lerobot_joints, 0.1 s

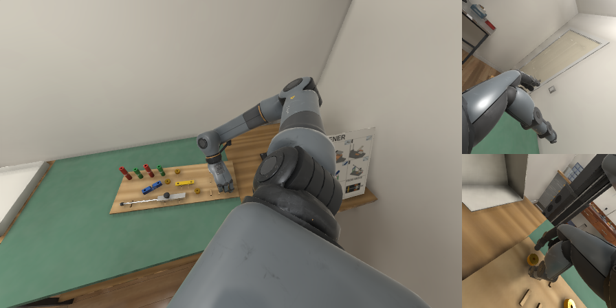R joints 35 90 -73 99 -66 79 37, 309 -348 876, -1 1 -100, -87 49 1, 23, tips 17 19 124, 26 73 125, 6 44 75, -13 40 66. L joints -47 80 69 136 -122 33 -39, 486 277 1347, 75 -67 -2, -66 -74 11, 96, tips 17 13 122, 29 -106 123, 6 -107 125, -18 -107 121. Torso joints 724. Base. Head -57 48. Camera 94 -66 1477, 37 -56 -74, -83 -55 0
{"right_j1.pos": 35.4, "right_j2.pos": 89.8, "right_j3.pos": -73.3, "right_j4.pos": 99.4, "right_j5.pos": -65.9, "right_j6.pos": 78.6, "right_j7.pos": 36.6, "right_grip.pos": 24, "right_thumb_x.pos": 17.0, "right_thumb_y.pos": 19.5, "right_thumb_z.pos": 123.8, "right_index_x.pos": 25.9, "right_index_y.pos": 73.2, "right_index_z.pos": 125.0, "right_middle_x.pos": 5.6, "right_middle_y.pos": 44.0, "right_middle_z.pos": 74.9, "right_ring_x.pos": -13.1, "right_ring_y.pos": 40.2, "right_ring_z.pos": 66.3, "left_j1.pos": -47.3, "left_j2.pos": 80.5, "left_j3.pos": 69.3, "left_j4.pos": 136.5, "left_j5.pos": -122.1, "left_j6.pos": 33.1, "left_j7.pos": -39.1, "left_grip.pos": 100, "left_thumb_x.pos": 16.9, "left_thumb_y.pos": 12.7, "left_thumb_z.pos": 122.0, "left_index_x.pos": 29.1, "left_index_y.pos": -106.0, "left_index_z.pos": 123.5, "left_middle_x.pos": 5.6, "left_middle_y.pos": -106.9, "left_middle_z.pos": 124.6, "left_ring_x.pos": -18.0, "left_ring_y.pos": -107.0, "left_ring_z.pos": 121.0, "t1.pos": 723.5, "forward.pos": 0.0, "left.pos": 0.0, "turn_left.pos": 0.0, "pan.pos": -56.6, "tilt.pos": 47.7}

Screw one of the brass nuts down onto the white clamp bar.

{"right_j1.pos": 35.1, "right_j2.pos": 88.9, "right_j3.pos": -73.5, "right_j4.pos": 98.6, "right_j5.pos": -66.4, "right_j6.pos": 78.1, "right_j7.pos": 36.3, "right_grip.pos": 24, "right_thumb_x.pos": 16.9, "right_thumb_y.pos": 19.7, "right_thumb_z.pos": 123.8, "right_index_x.pos": 25.9, "right_index_y.pos": 73.9, "right_index_z.pos": 125.0, "right_middle_x.pos": 5.6, "right_middle_y.pos": 44.2, "right_middle_z.pos": 74.7, "right_ring_x.pos": -13.3, "right_ring_y.pos": 40.2, "right_ring_z.pos": 65.8, "left_j1.pos": -47.3, "left_j2.pos": 80.4, "left_j3.pos": 69.3, "left_j4.pos": 136.5, "left_j5.pos": -122.1, "left_j6.pos": 33.1, "left_j7.pos": -39.2, "left_grip.pos": 100, "left_thumb_x.pos": 16.9, "left_thumb_y.pos": 12.6, "left_thumb_z.pos": 122.0, "left_index_x.pos": 29.1, "left_index_y.pos": -106.0, "left_index_z.pos": 123.5, "left_middle_x.pos": 5.6, "left_middle_y.pos": -106.9, "left_middle_z.pos": 124.6, "left_ring_x.pos": -18.0, "left_ring_y.pos": -107.0, "left_ring_z.pos": 121.0, "t1.pos": 723.6, "forward.pos": 0.0, "left.pos": 0.0, "turn_left.pos": 0.0, "pan.pos": -56.5, "tilt.pos": 47.6}
